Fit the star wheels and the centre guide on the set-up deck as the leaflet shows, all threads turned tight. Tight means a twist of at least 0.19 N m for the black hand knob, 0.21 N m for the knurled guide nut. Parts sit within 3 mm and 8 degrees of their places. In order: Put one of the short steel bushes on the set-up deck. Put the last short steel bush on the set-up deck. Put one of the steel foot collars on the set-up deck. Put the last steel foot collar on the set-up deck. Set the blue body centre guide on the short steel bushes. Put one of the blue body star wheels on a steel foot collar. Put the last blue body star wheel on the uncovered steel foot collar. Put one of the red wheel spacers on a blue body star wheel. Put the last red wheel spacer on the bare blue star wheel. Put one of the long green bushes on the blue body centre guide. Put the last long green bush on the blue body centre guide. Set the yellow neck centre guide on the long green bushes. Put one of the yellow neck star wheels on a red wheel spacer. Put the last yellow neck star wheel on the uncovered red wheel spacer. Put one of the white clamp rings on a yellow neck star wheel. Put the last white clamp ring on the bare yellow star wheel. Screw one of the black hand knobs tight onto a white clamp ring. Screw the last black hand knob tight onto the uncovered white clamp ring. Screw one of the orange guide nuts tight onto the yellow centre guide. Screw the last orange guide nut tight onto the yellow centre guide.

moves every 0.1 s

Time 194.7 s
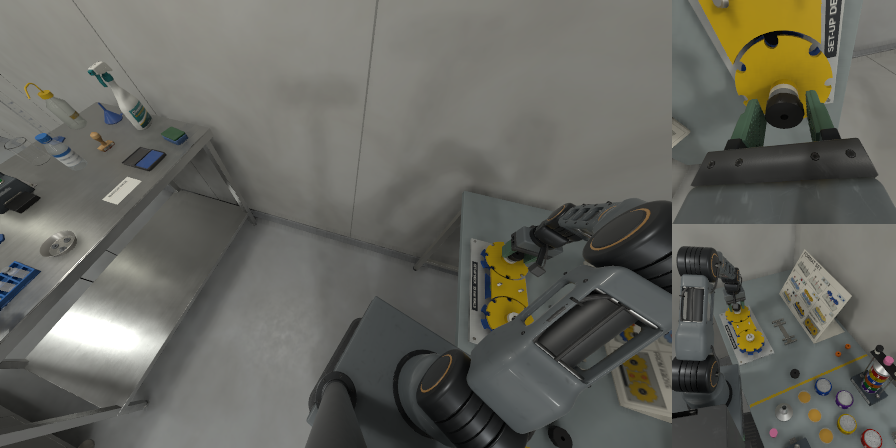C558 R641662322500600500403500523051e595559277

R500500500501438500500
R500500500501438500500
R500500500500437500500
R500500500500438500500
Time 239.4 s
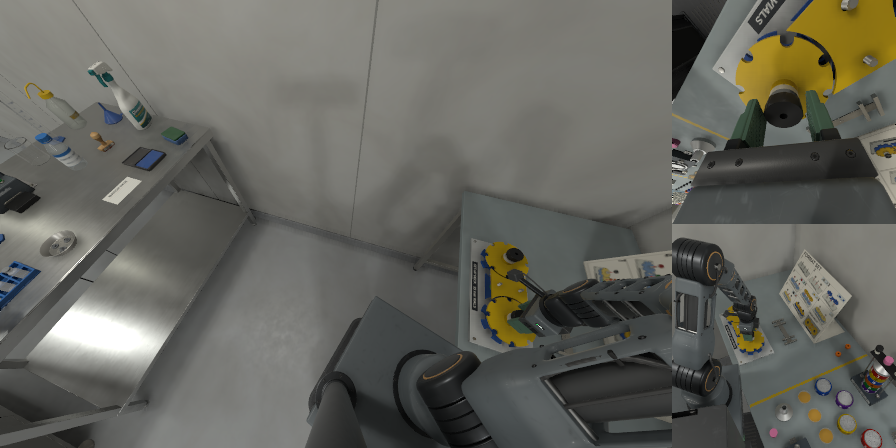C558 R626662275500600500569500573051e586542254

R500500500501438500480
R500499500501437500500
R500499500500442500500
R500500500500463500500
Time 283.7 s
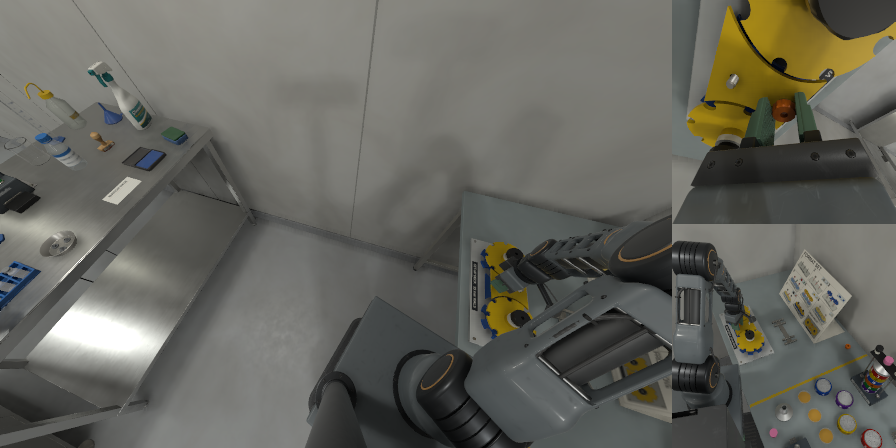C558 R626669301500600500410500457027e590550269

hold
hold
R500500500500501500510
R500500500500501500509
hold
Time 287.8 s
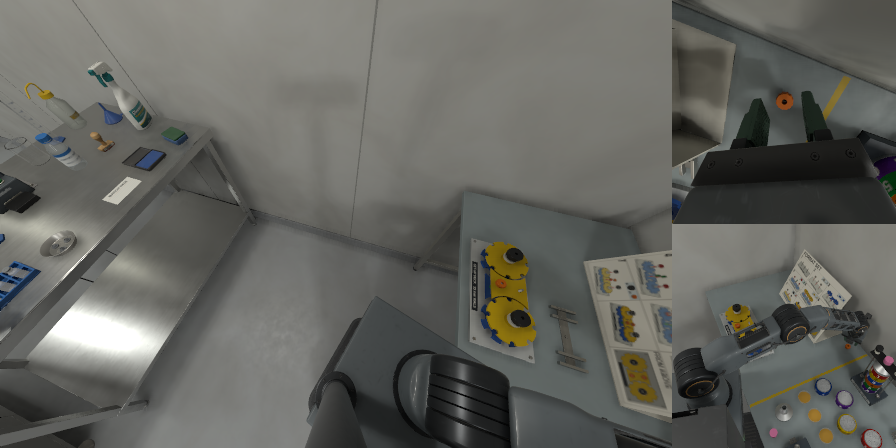C558 R716671193533594507520500402042e625592213

hold
hold
R500500500
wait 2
R501508501
R502516502
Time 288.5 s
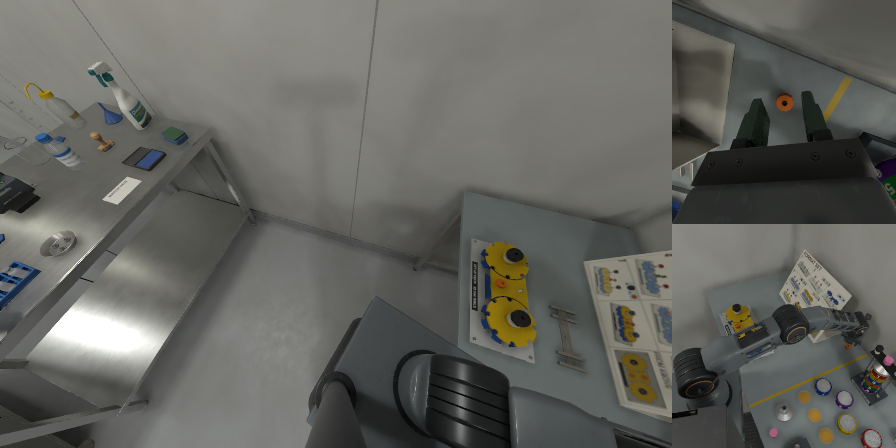C558 R716672193533594507520500402042e625593213

R502523503
R501523502
R500520501
R500515501
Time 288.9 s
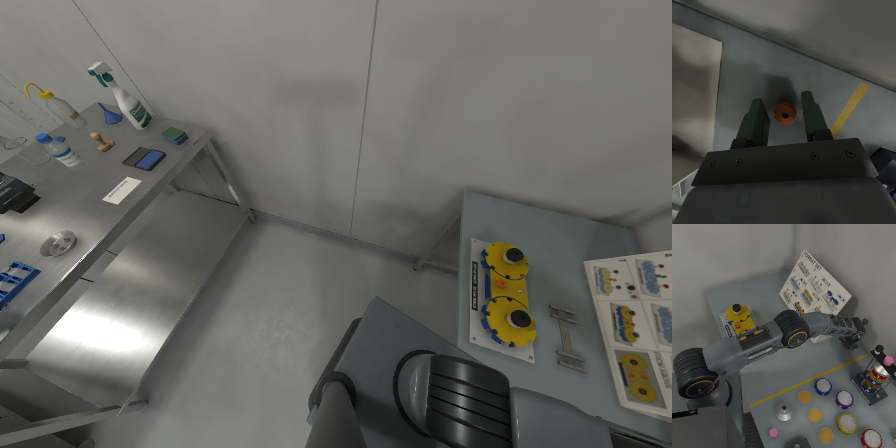C558 R716682194533594507520500402042e626599213

R500508500
R500502500
hold
R500500500500500500472
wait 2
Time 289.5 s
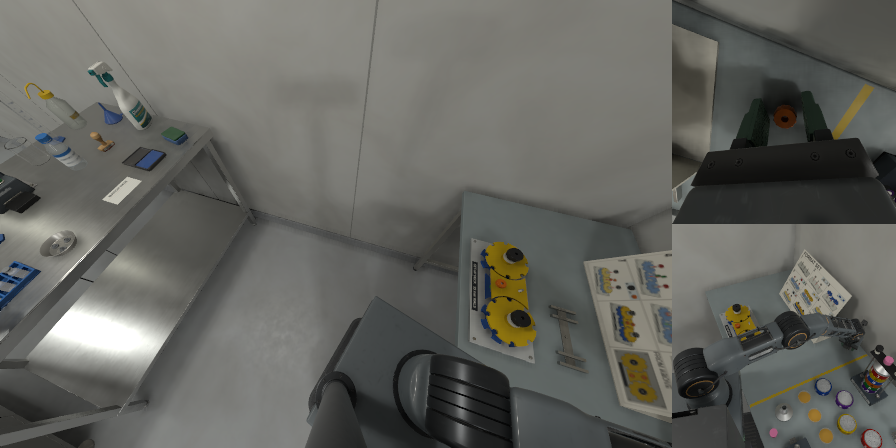C558 R716683194533594507520500402042e627601213

hold
hold
hold
hold
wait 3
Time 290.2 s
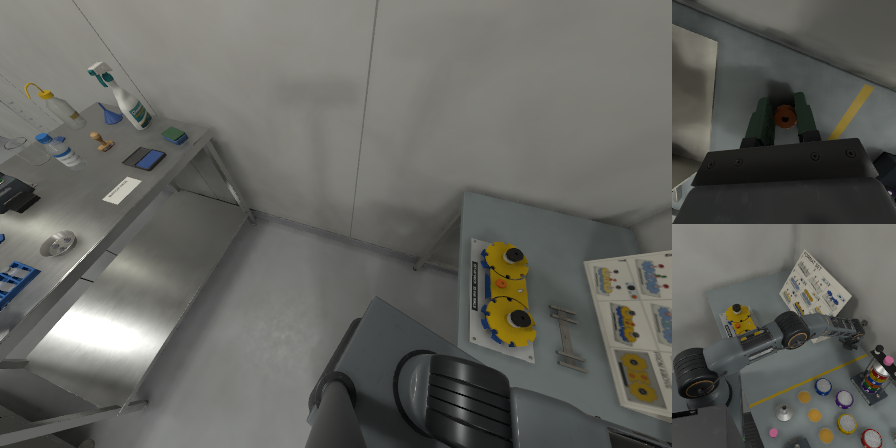C558 R716683194533594507520500402027e627601213

R500494500
R500486500
R499471501
R496460503
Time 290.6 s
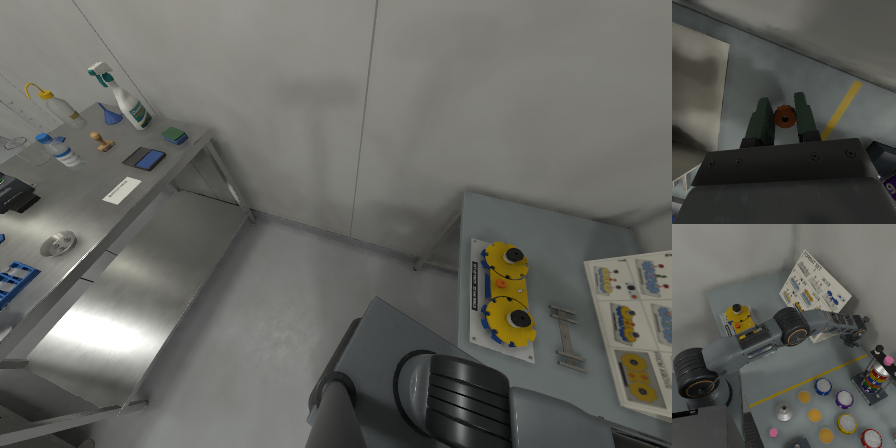C558 R716675194534594507520500402027e626596213

R483460510500502500500
R467468518500504500500
R455479524500506500500
R451487527500508500500
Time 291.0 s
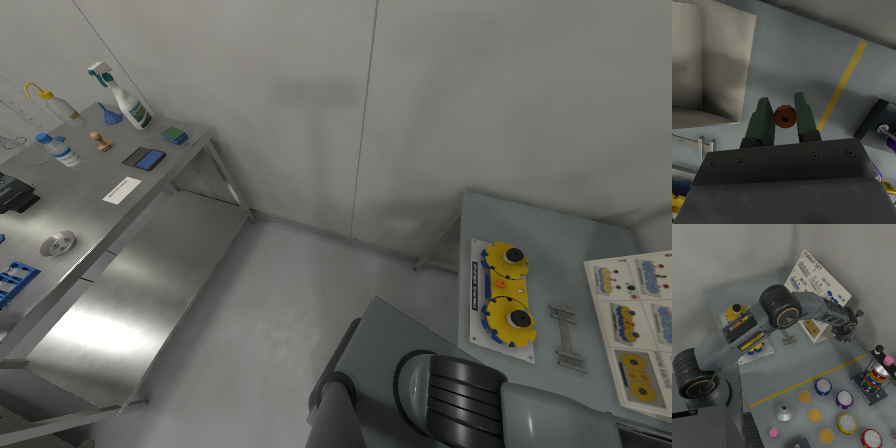C558 R702663201535594505514500401027e619573217

R451494529500508501500
R453495533500507501500
R456496537500507501500
R460496541500507501500
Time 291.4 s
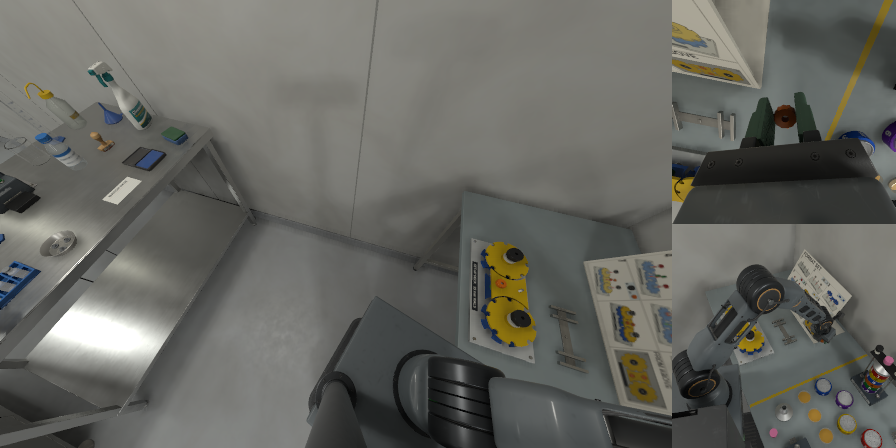C558 R683661215535594501503500400027e608557225

R465496545500507501500
R469496547500507500500
R472496550500507500500
R474496552500506501500
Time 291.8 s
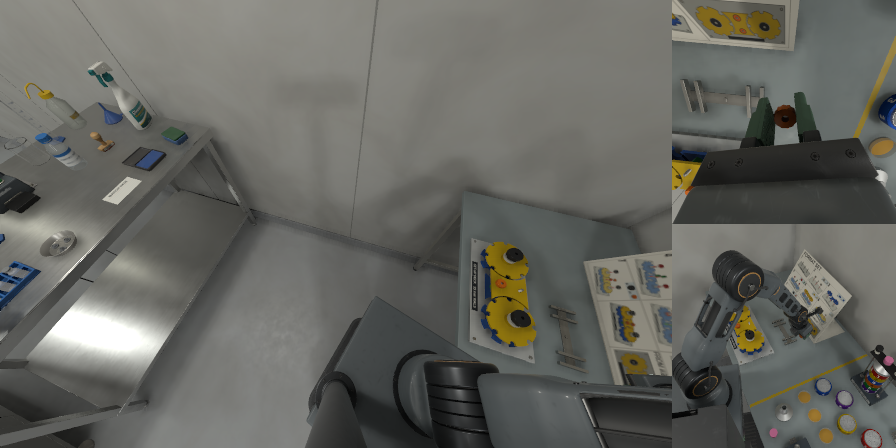C558 R670659235535594497493500400027e600549235

R476496553500506501500
R477496552500507500500
R478496552501507500500
R477496552501507500500
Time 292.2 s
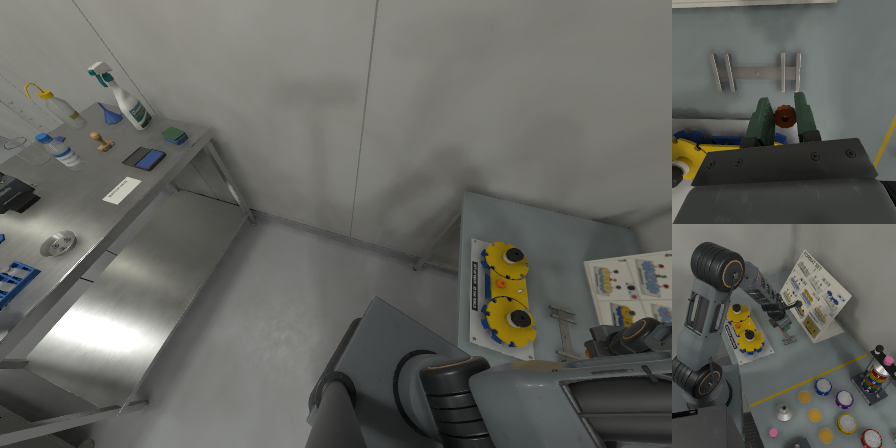C558 R660658257534594495484500401027e594545245

R477496553500506500500
R476496553500506500500
R477497553500507501500
R477498552501507501500
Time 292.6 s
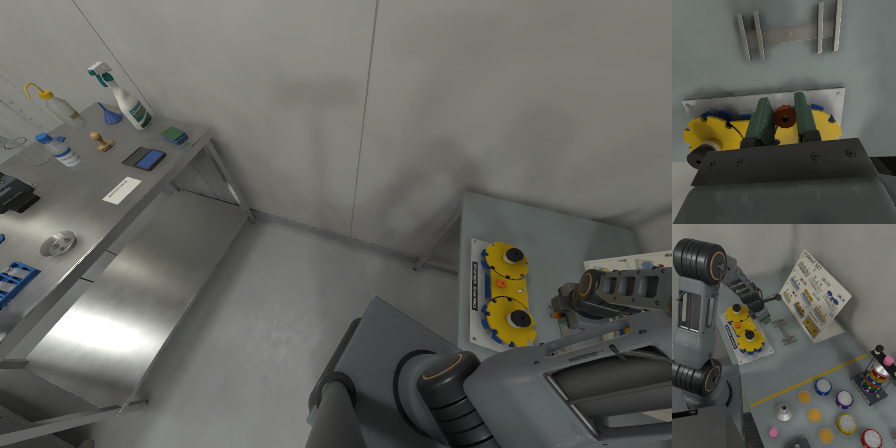C558 R652656276534594491477499403027e588544255

R479499549501507500500
R481501544501506500500
R486505531
R492508517
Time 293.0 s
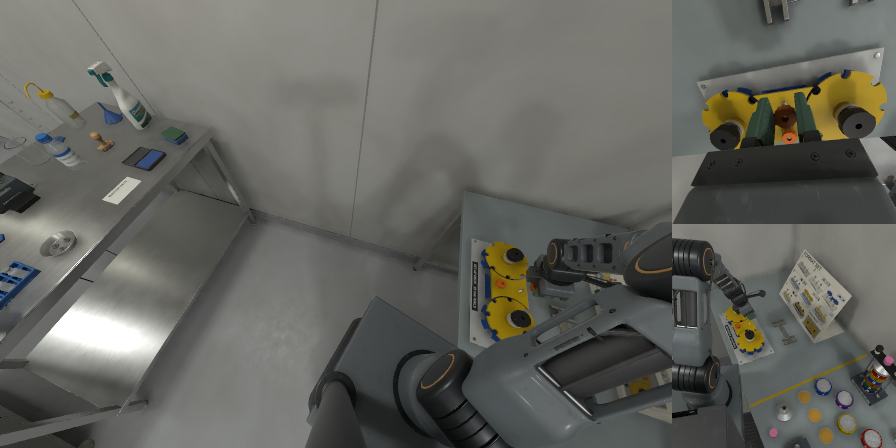C558 R643657294533594489469500405027e586546264

R497506506500501500500
hold
hold
hold
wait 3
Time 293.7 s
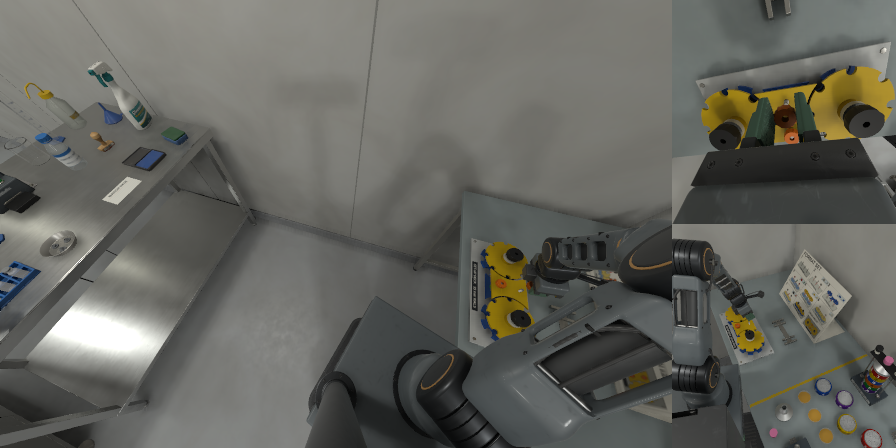C558 R643658295533594489468500405027e586546265

R500507501
R501513501
R501515501
R500512500
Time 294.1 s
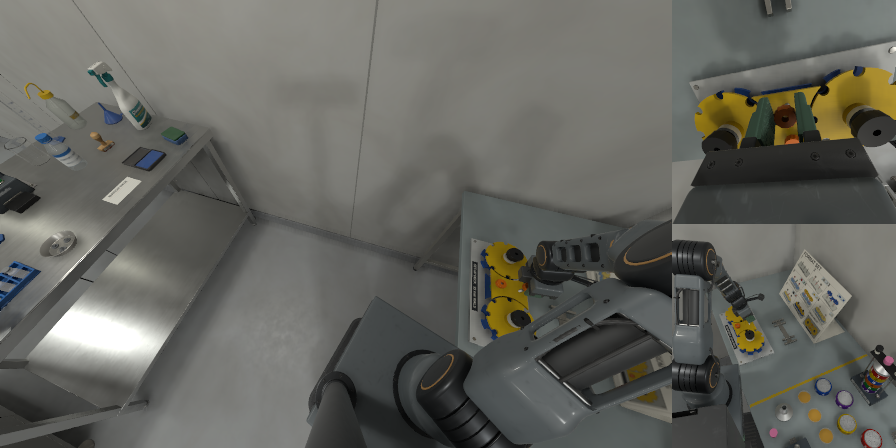C558 R643662295533594489468500405027e588549267

R500510500
R500510500
R500509500
R500507500
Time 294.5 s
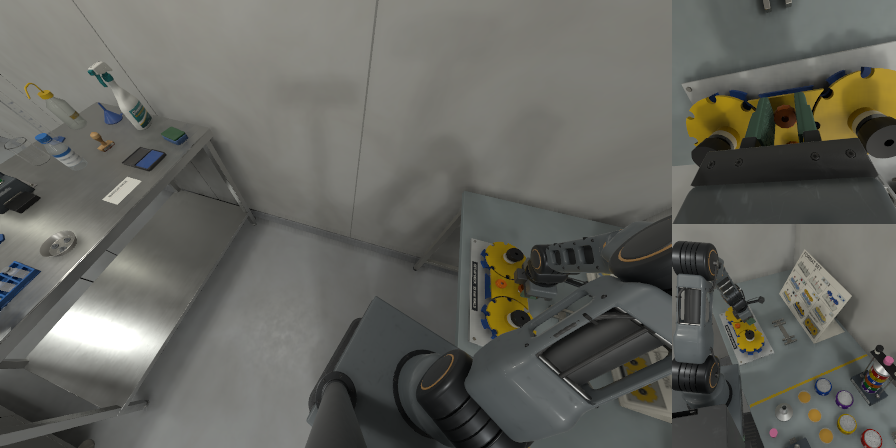C558 R643666295533594489468500405027e590551269

R500504500
hold
hold
R500502500500500500513
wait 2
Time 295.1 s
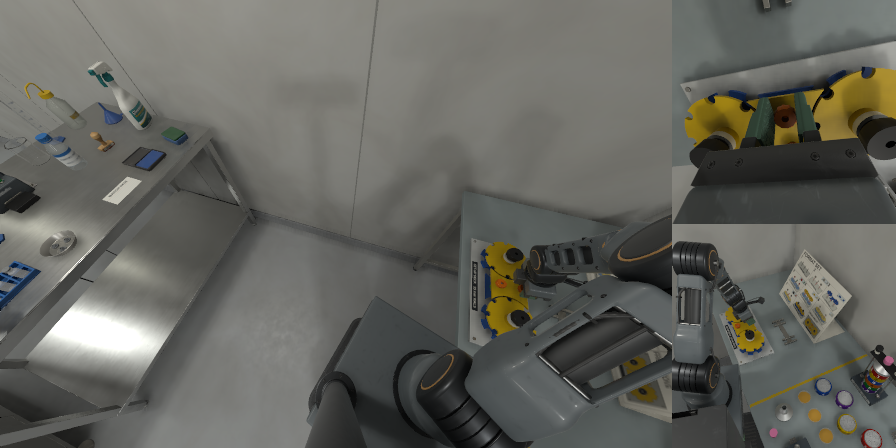C558 R643667295533594489468500405028e591551270

hold
hold
hold
R500500500501500503500
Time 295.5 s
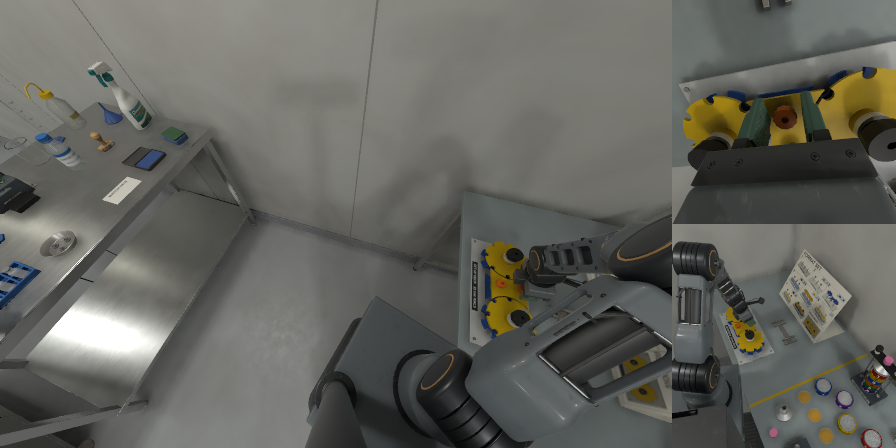C558 R643668295533594489468500405040e591551270

R498502501503500509500
R497503501504500514500
R496503501505500517500
R496502502506498517500
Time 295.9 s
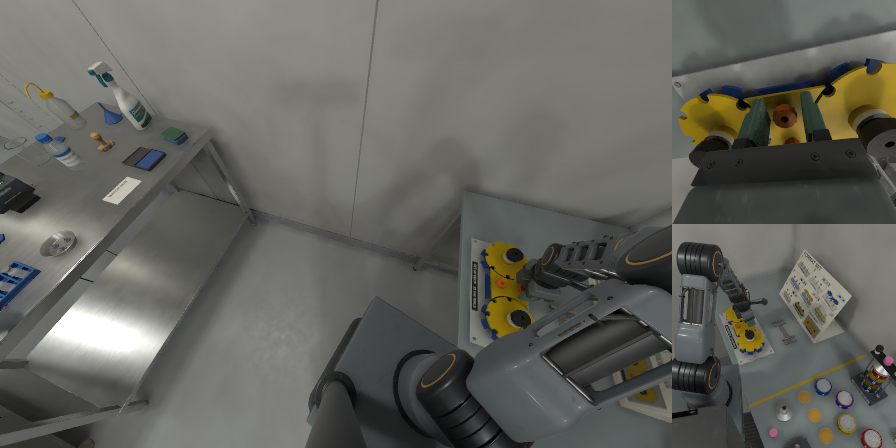C558 R642668296516598494468499405040e594552268

R496502502506495516500
R496502502504485511500
R498501501501468506500
R499500500500455502500
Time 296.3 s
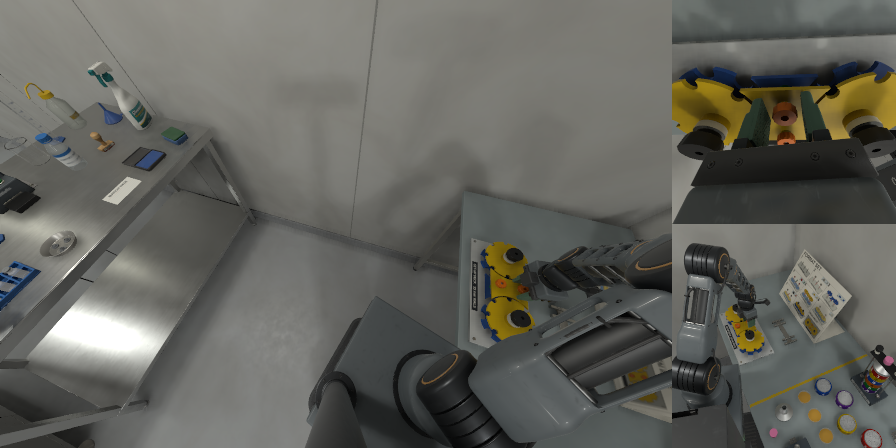C558 R641669296500600500491500400040e597554267

R500500500500449500500
R500500500501447500500
R500500500501446500500
R500500500500446500500
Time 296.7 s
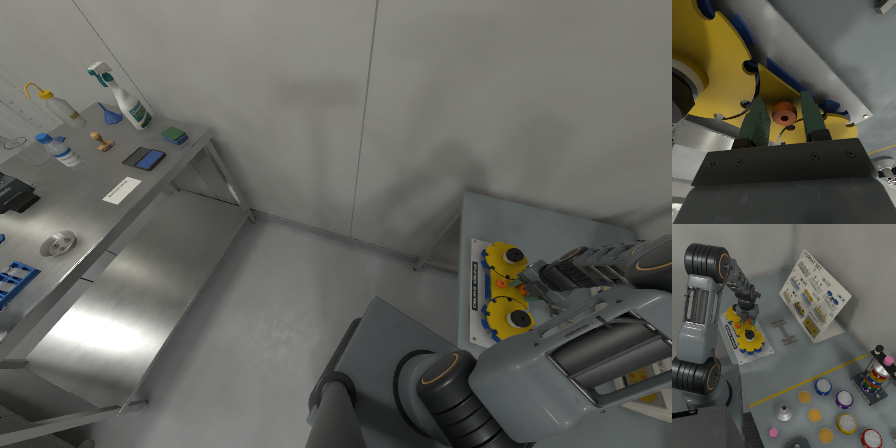C558 R641669296500600500553500415040e597554266

R500500500500446500500
R500500500500446500500
R500500499501445500500
R500500500501446500500
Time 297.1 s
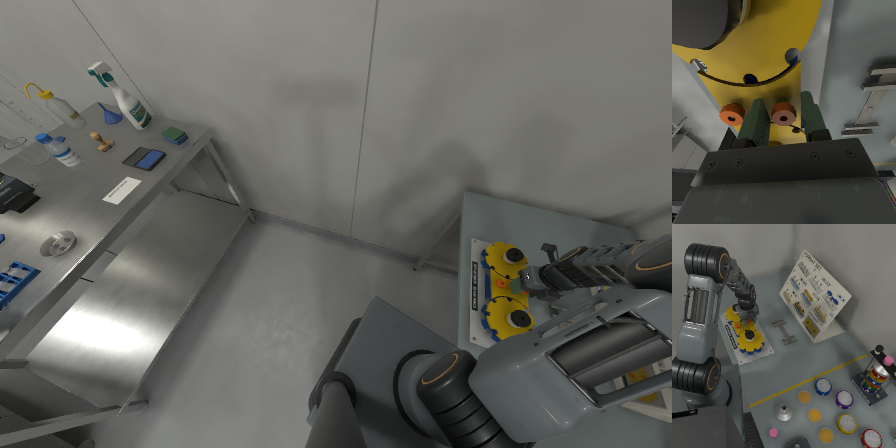C558 R641669296500600500599500486040e597554266

R500500500500446500500
R500500500500446499500
R500500500500446500500
R500499500501447500500
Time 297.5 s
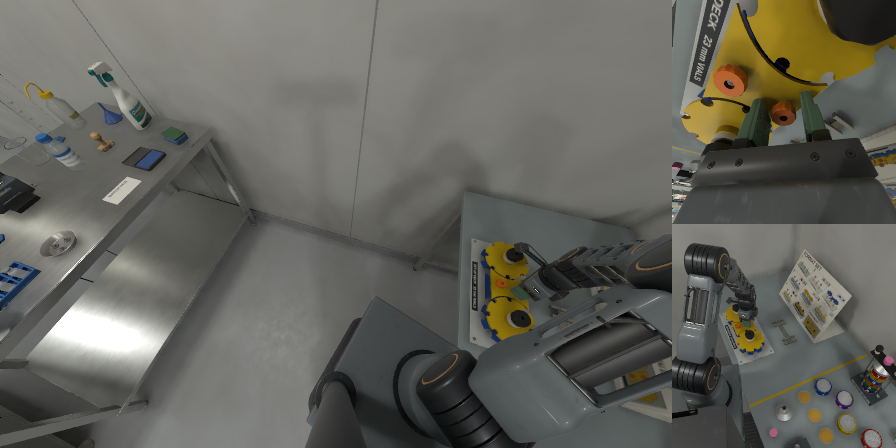C558 R641669296500600500586500552040e597554267

R501500500501446500500
R500500500500448500500
R500500500500452500500
R500500500500461500500
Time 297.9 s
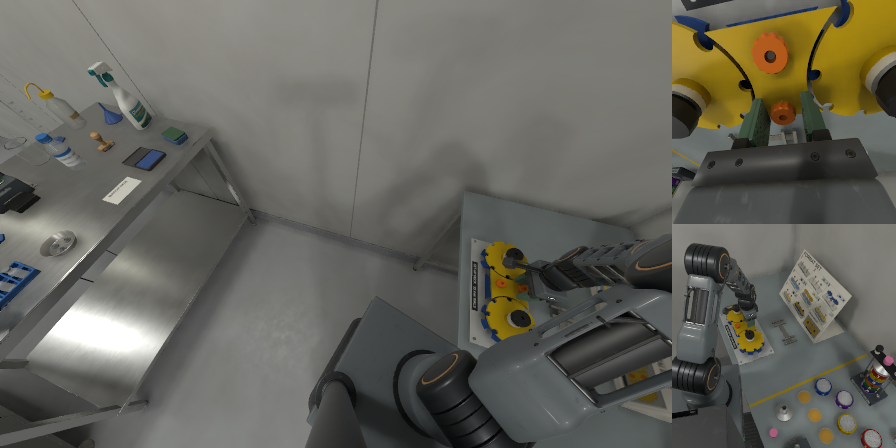C558 R641669296500600500520500598040e597554267

R500500500500472500500
R500500500500485500500
R500500500500494500500
hold
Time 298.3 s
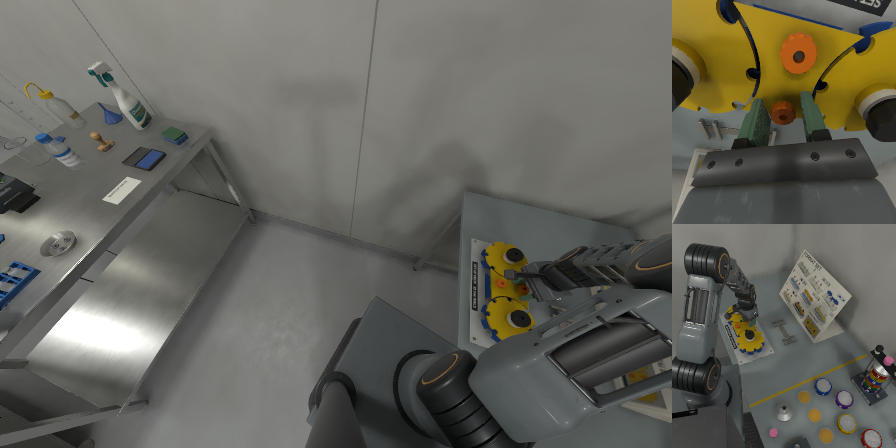C558 R641669296500600500493500600040e597554267

hold
R500500500500500500475
hold
hold
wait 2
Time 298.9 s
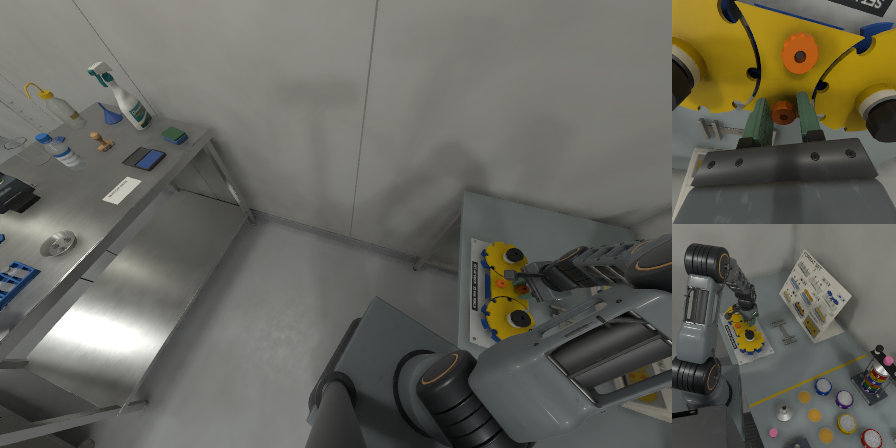C558 R641669296500600500492500600028e597554267

hold
hold
hold
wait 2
R500500500500524500500
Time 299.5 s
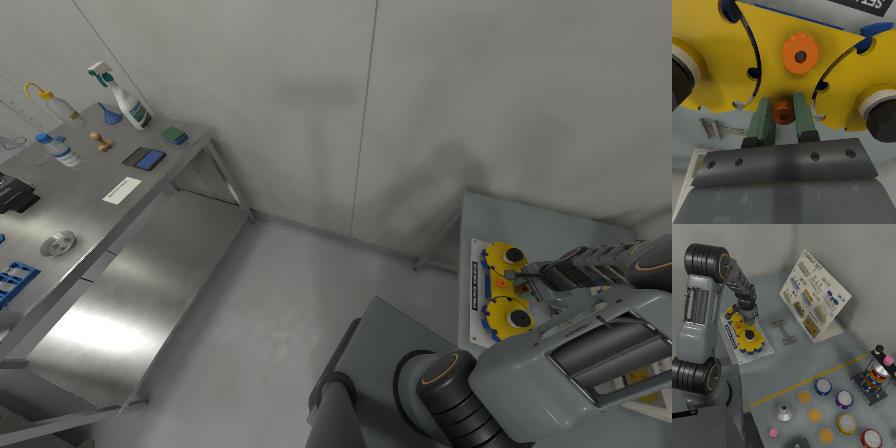C558 R641669296500600500495500600025e597554267

R500500500500548500500
R500500501500558500500
R500500501500559500500
R500500501500559500500
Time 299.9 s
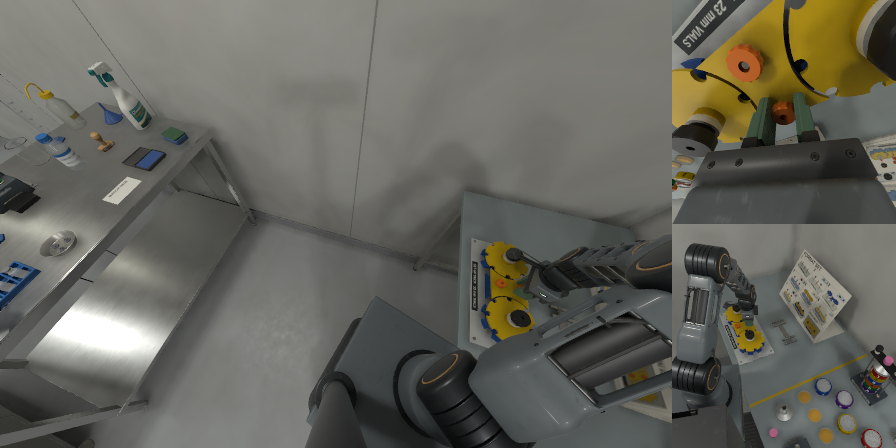C558 R641669296500600500562500579025e597554267

R500500501500559500500
R500500501499560500500
R500500501499560500500
R501500501499559500500
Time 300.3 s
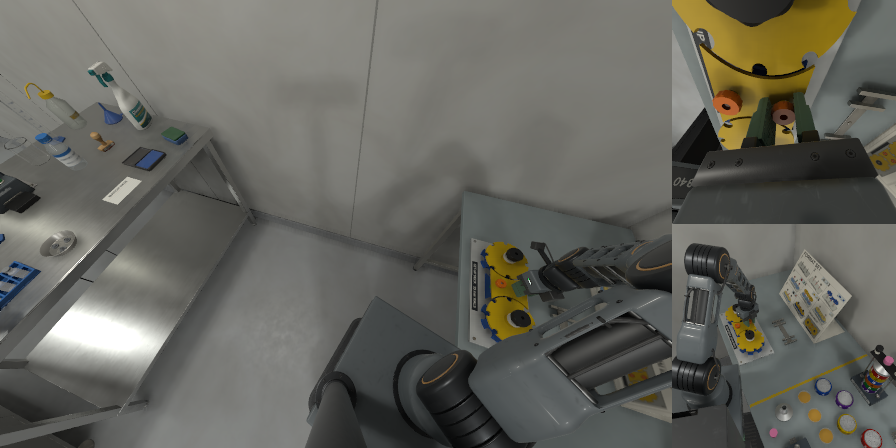C558 R640669296500600500600500495025e597554267

R501499501500559500500
R501499501500559500500
R501499501499559500500
R501499501499559500500
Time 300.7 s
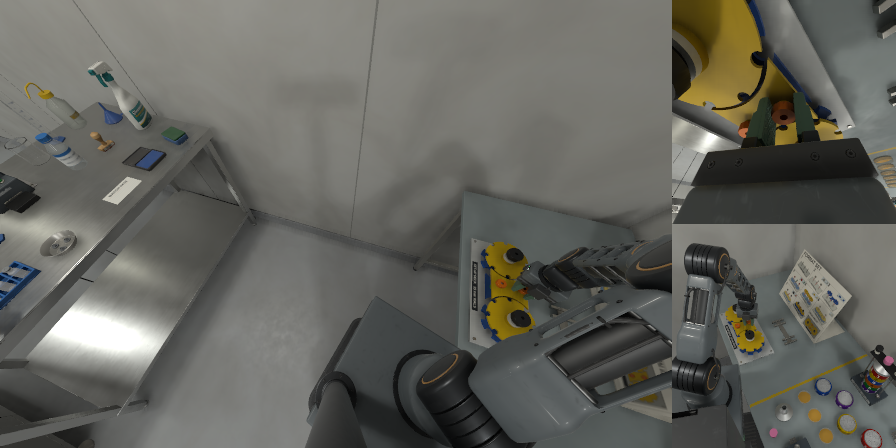C558 R640669296500600500562500422025e597554266

R501499501499559500500
R501499501499560500500
R501499501499560500500
R501499501499559500500
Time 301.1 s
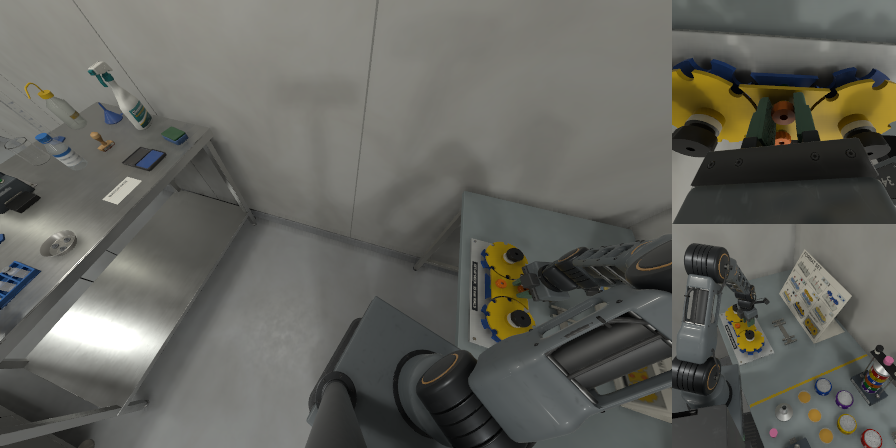C558 R640669296500600500482500402025e597554266

R501499500499559500500
R501499500499559500500
R501499500499559500500
R501499500499559500500
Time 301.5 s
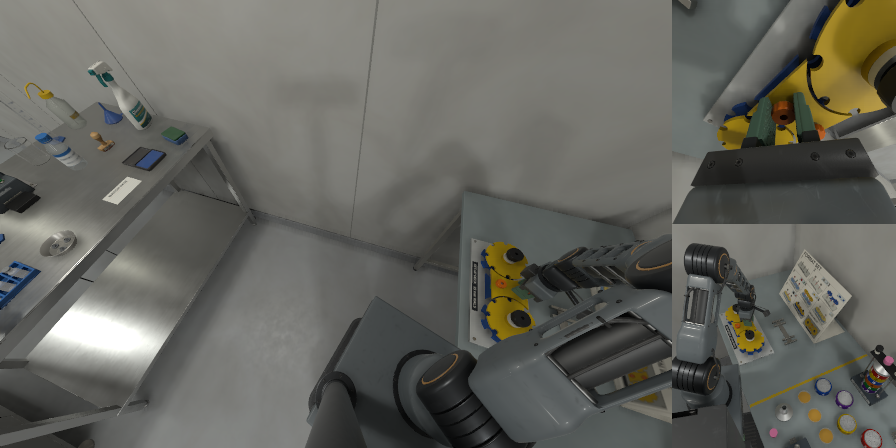C558 R640669296500600500415501448025e597554266

R501499500499560501500
R501499500499560501500
R501499500500560500510
R501499500500559500500
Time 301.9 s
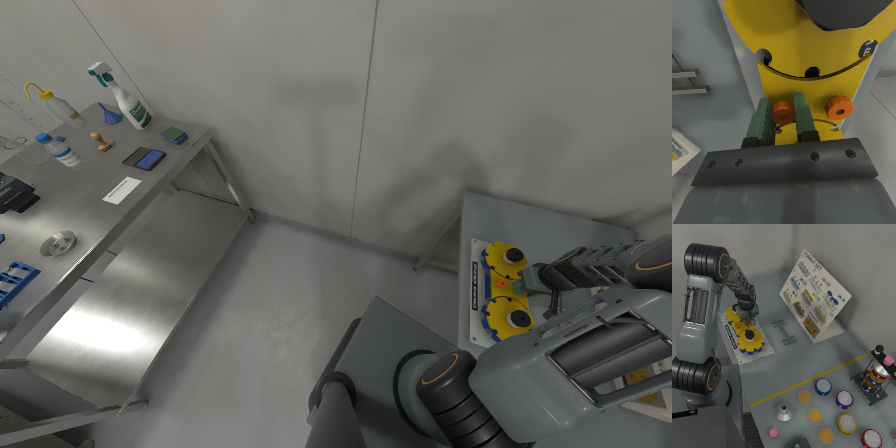C558 R641669296501600500405501530025e597554267

R501499500500551501500
R500499500500512501500
R499500500500467500500
R499500500500443500500
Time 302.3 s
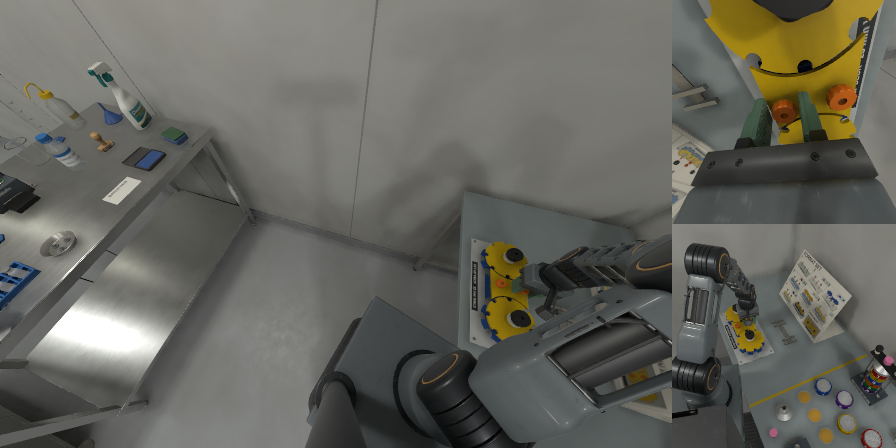C558 R641669296500600500404500528035e597554266

R500500499500437500500
R500500500500438500500
R500500500500438500500
R500500500501438500500
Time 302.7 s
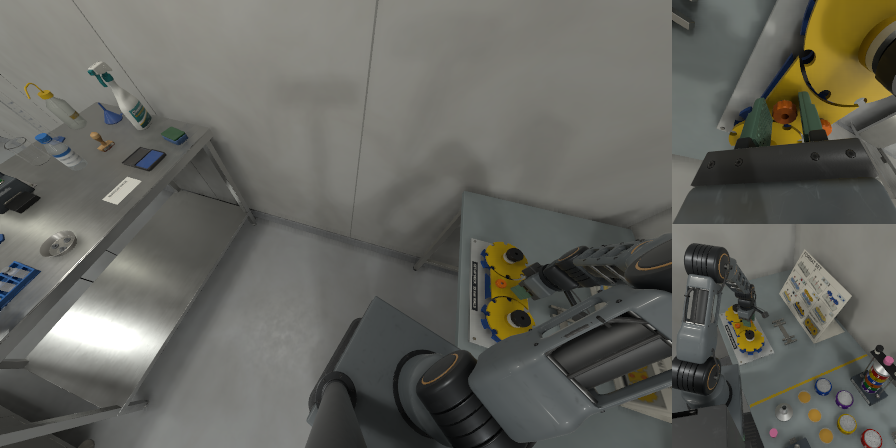C558 R641669296500600500418500443035e597554267

R500500500501437500500
R500500500500437500500
R500500500500438500500
R500500500500439500500
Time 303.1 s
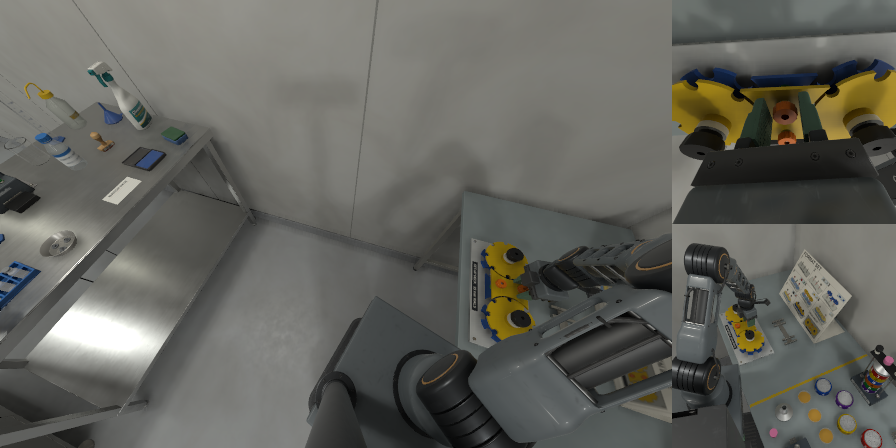C558 R641669296500600500493500400035e597554266

R500500500501438500500
R500500500501437500500
R500500500500437500500
R500500500500437500500
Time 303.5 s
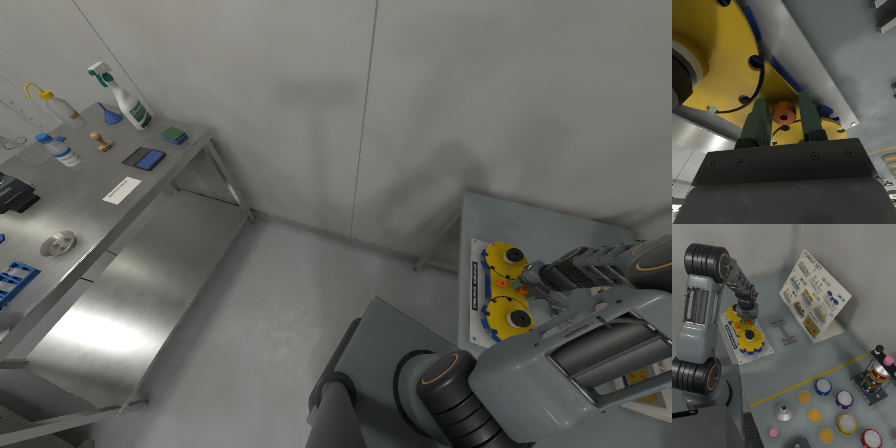C558 R641669296500600500573500432035e597554266

R500500500500438500500
R500500500500438500500
R500500500500438500500
R500500500501437500500
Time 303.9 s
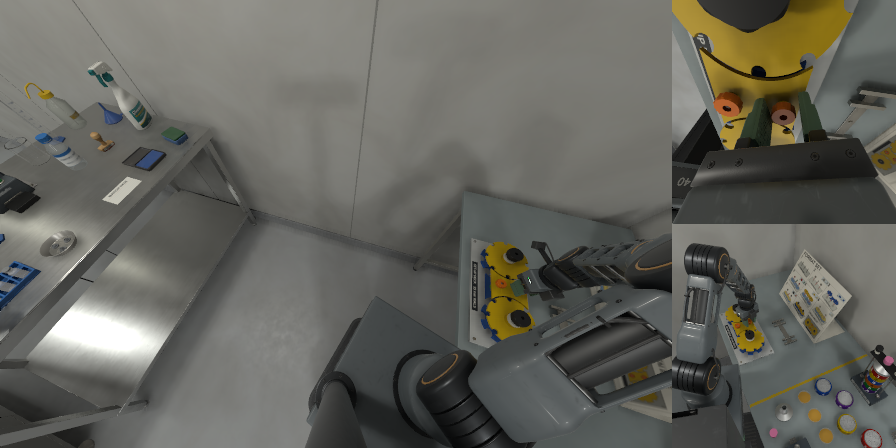C558 R641669296500600500599500515035e597554267

R500500500501437500500
R500500499500439500500
R500500500500438500500
R500500500500437500500
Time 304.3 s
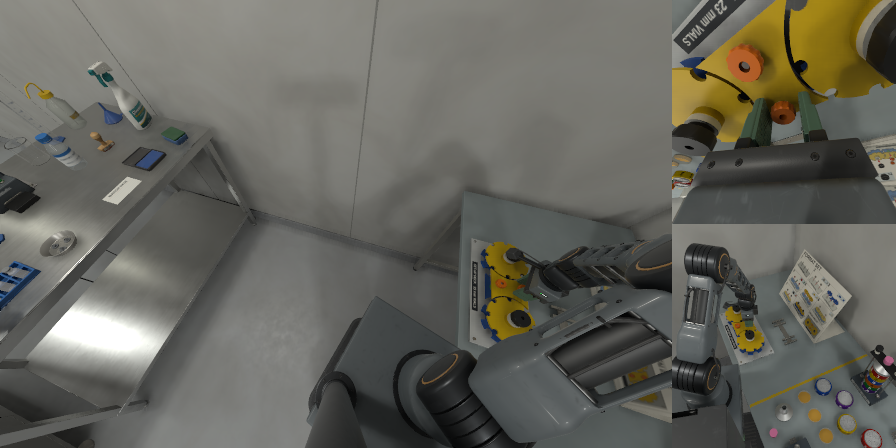C558 R641669296500600500551500586035e597554266

R500500500501437500480
R500500500501438500500
R500500500500447500500
R500500500500487500500
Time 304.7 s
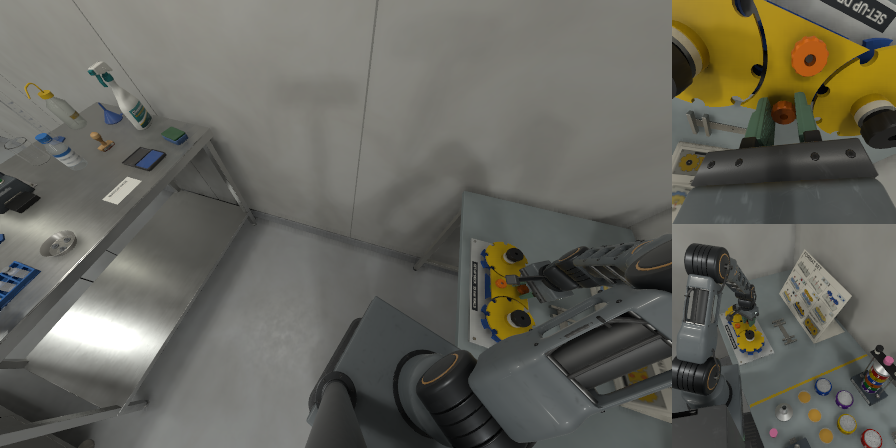C558 R641669296500600500476500597027e597554267

R500500500500532500500
R500500500500558500500
R500500500500562500500
R500500501499562500500
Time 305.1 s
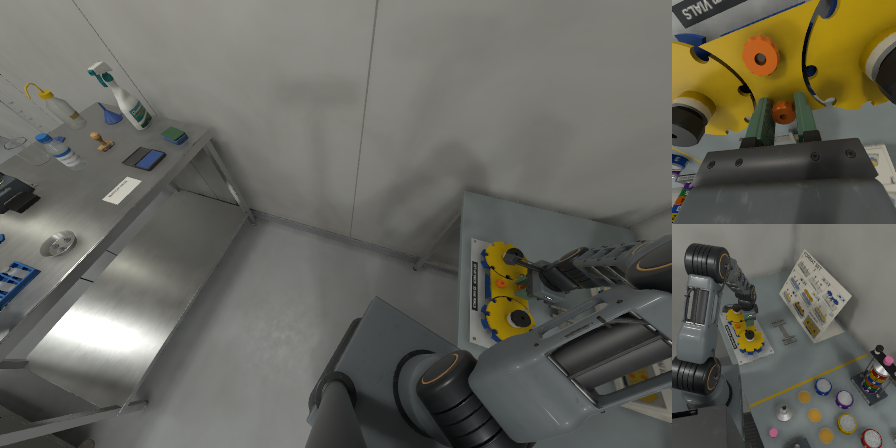C558 R641669296500600500541500591027e597554266

R500500501499562500500
R500500501499562500500
R500500501499562500500
R501500501500563500500
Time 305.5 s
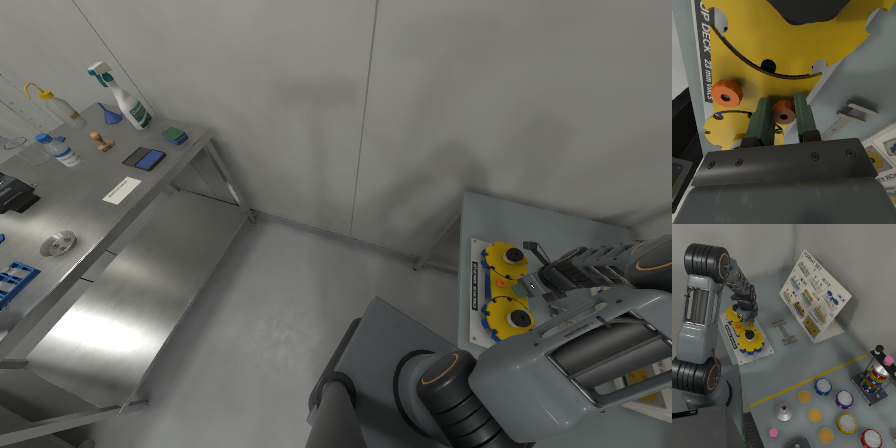C558 R641669296500600500599500515027e597554267

R501499501500563500500
R501499501500563500500
R501499501500563500500
R501499501500563500500
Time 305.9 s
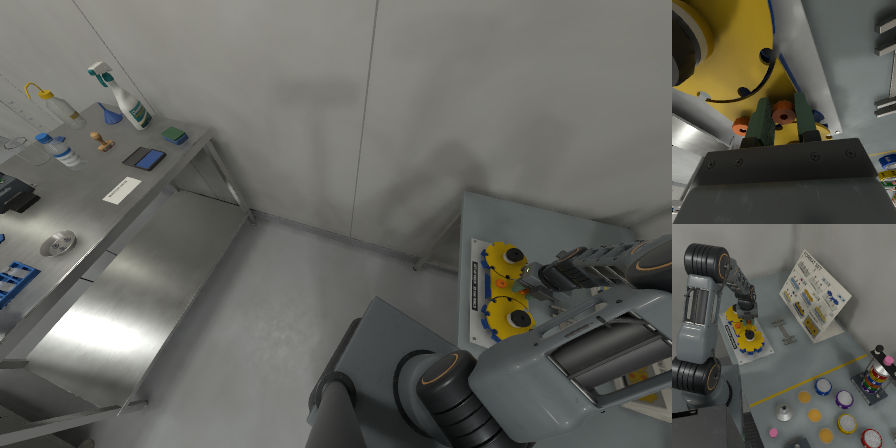C558 R640669296500600500573500432027e597554266

R501499501500562500500
R501499501500562500500
R501499501500562500500
R501499501500563501500
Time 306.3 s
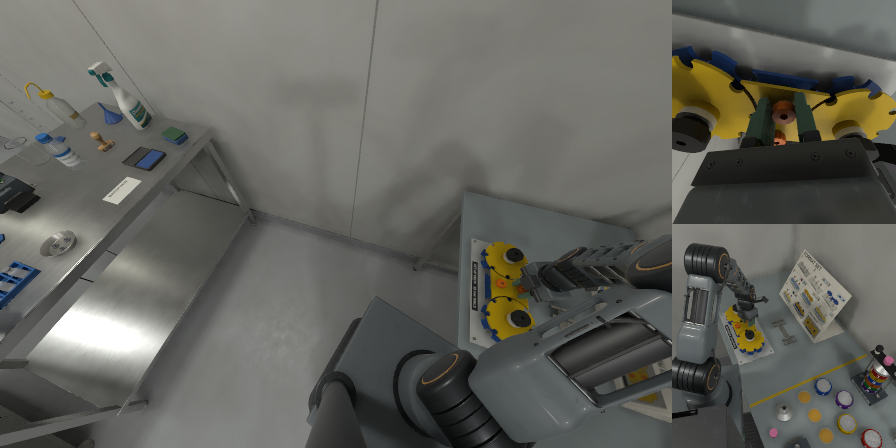C558 R640669296500600500493500400027e597554267

R501499501500563501500
R501499500499563500500
R501499500499563500500
R501499500499562500500
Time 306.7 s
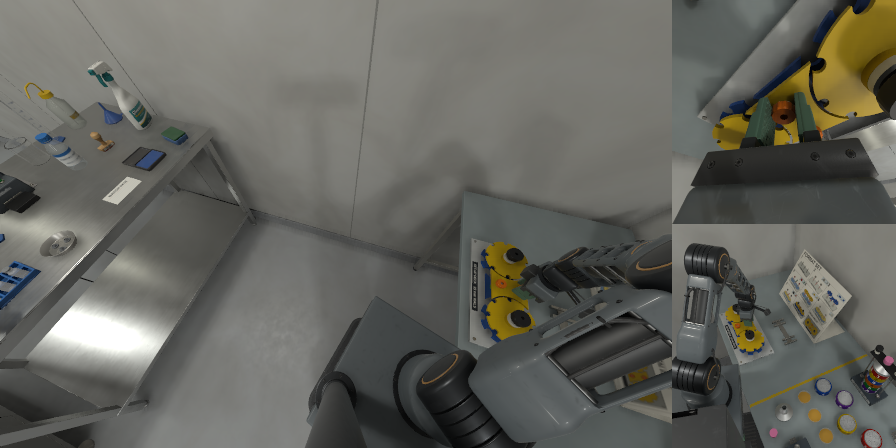C558 R640669296500600500418500443027e597554266

R501499500499563500500
R501499500499562500500
R501499500500562500510
R501499500500563500508
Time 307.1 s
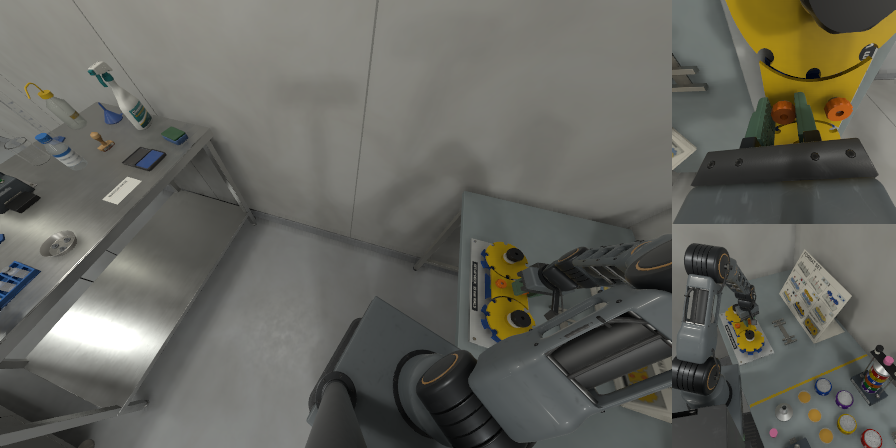C558 R641669296500600500404500528027e597554266

R501499500500559500500
R500499500500538500500
hold
hold
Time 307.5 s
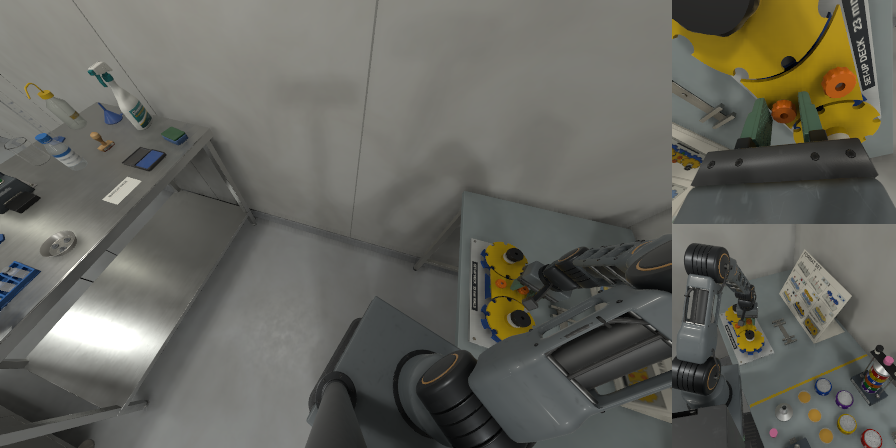C558 R641669296501600500426500567035e597554266

R500500500
hold
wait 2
R500500500500476500500
R500500500500451500500
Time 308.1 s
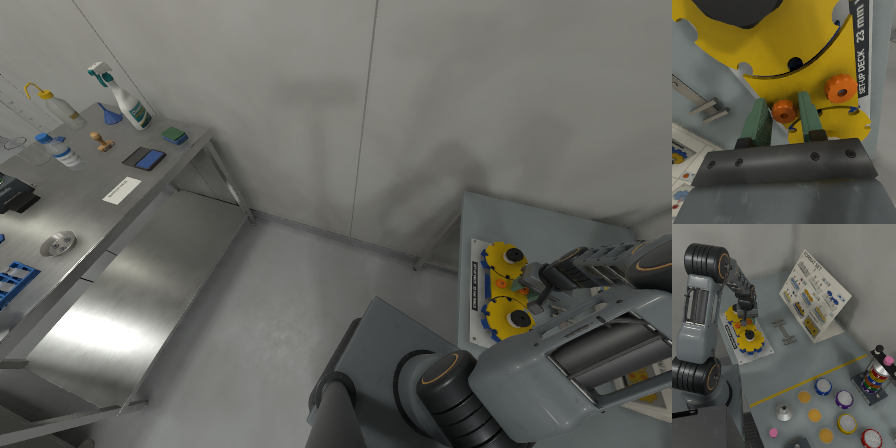C558 R641669296500600500418500557035e597554266

R500500500500439500500
R500500500500438500500
R500500500500438500500
R500500500500438500500
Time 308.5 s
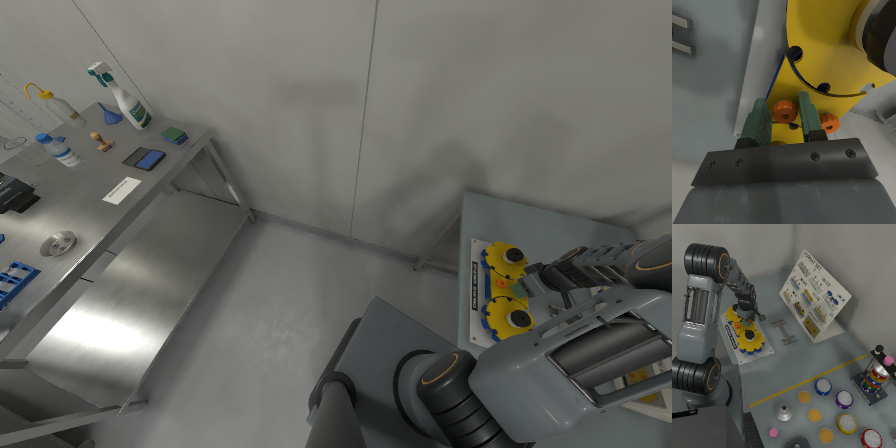C558 R641669296500600500407500462035e597554266

R500500500500438500500
R500500500500438500500
R500500500500437500500
R500500500500438501500
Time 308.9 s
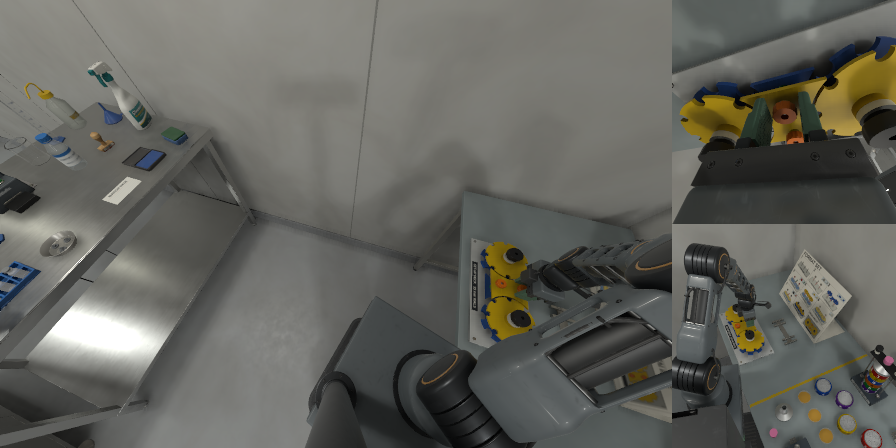C558 R641669296500600500471500404035e597554267

R500500500500438501500
R500500500501438500500
R500500500501438500500
R500500500500438500500
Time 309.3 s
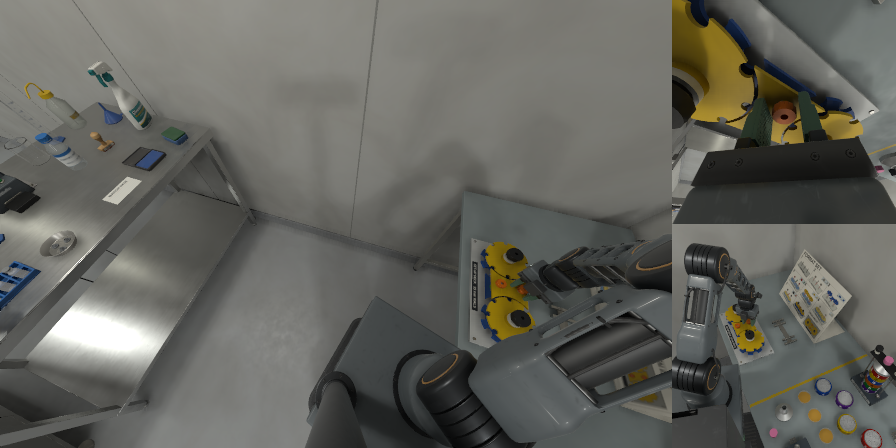C558 R641669296500600500556500417035e597554267

R500500500500437500500
R500500500500437500500
R500499500501438500500
R500500500501438500500
